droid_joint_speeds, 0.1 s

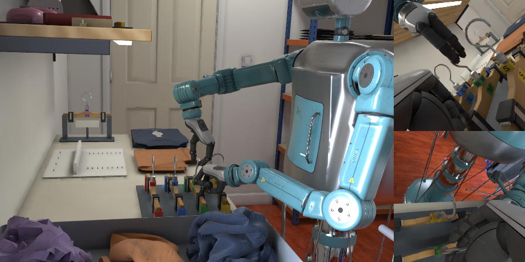R joints 73 47 -80 105 94 -84 -78, 394 -206 164, 21 -22 -95, -66 68 -30, 13, tips 15 34 123, 23 61 124, 6 62 124. L joints 14 9 -55 102 0 -32 15, 386 -114 85, 34 -38 -86, -57 64 -51, 0, tips 21 -45 80, 17 -50 125, 6 -43 75. Torso joints 376. Base. Camera 600 1128 548, -15 -97 -21, -99 14 4

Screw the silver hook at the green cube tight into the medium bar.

[-0.08, 0.25, 0.04, 0.33, -0.44, 0.57, 2.12, 0.79, 0.000, 0.000, 0.000, 0.000, 0.000, 0.000, 0.000, 0.000, 0.000, 0.00, 0.00, 0.00, 0.00, 0.00, 0.00, 0.00, 1.00, 0.000, 0.000, 0.000, 0.000, 0.000, 0.000, 0.000, 0.000, 0.000, 0.000, 0.000, 0.000, 0.00]
